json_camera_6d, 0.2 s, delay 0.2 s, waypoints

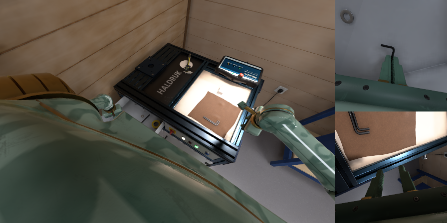R 380 52 542, 24 14 96, 53 -85 0, 33. L -356 44 804, -1 50 87, -92 35 -21, 4. Base. Head 34 60. Camera 1519, 0 -50 -87
{"right": {"position": [0.380, 0.052, 0.542], "rotation": [-0.817, -0.505, 0.278, 0.526, -0.851, -0.002], "gripper": 0.033}, "left": {"position": [-0.356, 0.044, 0.804], "rotation": [0.403, 0.797, -0.450, -0.915, 0.346, -0.206], "gripper": 0.004}, "base": [0.000, 0.000, 0.000], "head": [0.602, 1.050]}

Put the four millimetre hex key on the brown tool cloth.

{"right": {"position": [0.380, 0.052, 0.542], "rotation": [-0.817, -0.506, 0.278, 0.525, -0.851, -0.006], "gripper": 0.033}, "left": {"position": [-0.343, 0.025, 0.769], "rotation": [0.409, 0.796, -0.446, -0.912, 0.352, -0.208], "gripper": 0.003}, "base": [0.000, 0.000, 0.000], "head": [0.601, 1.050]}
